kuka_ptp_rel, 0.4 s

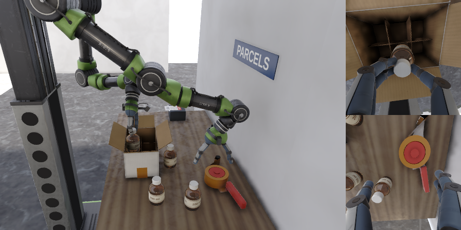R joints 5 45 31 -4 -116 -5, 623 -275 162, 0 0 -100, 100 0 0, 126, tips 0 -75 146, 12 74 147, -12 74 147. L joints -41 -13 116 37 -80 121, 287 -54 195, -1 -6 -100, -19 -98 6, 25, tips 0 21 144, 12 -21 147, -12 -21 147. Torso joints 785. Base. Camera 340 -1038 744, 13 89 -43, 99 -13 3

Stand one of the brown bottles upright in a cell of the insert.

L: PTP_REL {A1 0.09, A2 -0.09, A3 -8.34, A4 1.79, A5 6.70, A6 -5.69}
L: GRIP(9.8)
L: SET_thumb({thumb_x 0.0, thumb_y 1.6, thumb_z 0.8})
L: SET_middle({middle_x 0.0, middle_y 1.5, middle_z -1.0})
